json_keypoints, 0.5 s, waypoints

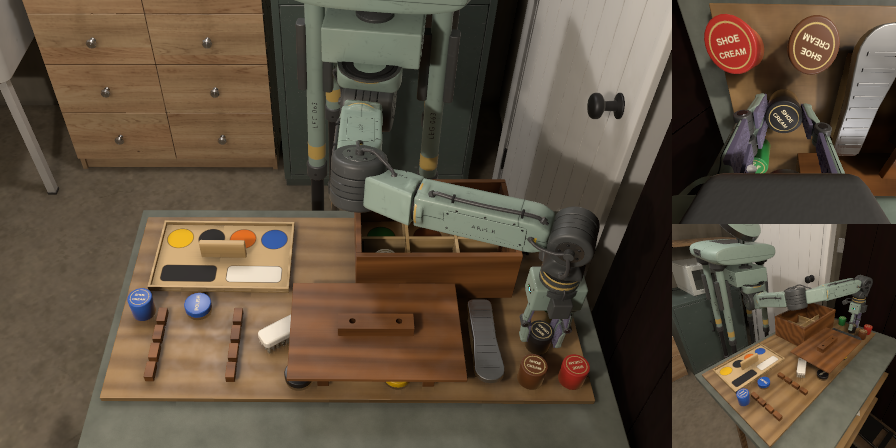R 686 364 53, 0 0 -100, 15 -99 0, 42. Base. Camera 1466 131 1097, -68 -11 -72, -15 99 -1
{"arm": {"points": [685.9, 363.9, 173.0, 681.3, 394.4, 53.0, 690.6, 333.0, 53.1]}, "base": [0.0, 0.0, 0.000]}

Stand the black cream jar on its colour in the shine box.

{"arm": {"points": [684.2, 361.7, 208.3, 680.3, 387.9, 88.3, 688.2, 335.5, 88.3]}}
